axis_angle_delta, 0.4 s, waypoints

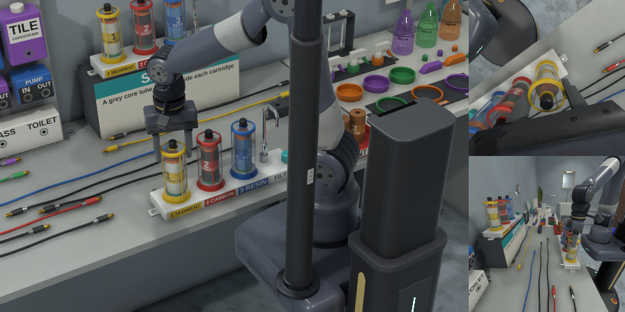R 341 215 947, 0 0 -100, 31 95 0, 57. Base. Camera -965 821 1949, 70 -41 -58, -52 -86 -2

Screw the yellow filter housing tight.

position: 0.0 0.1 -0.1; rotation: 0.00 0.00 -1.00 52.8; gripper: 4.8
base: 0.0 0.0 0.0
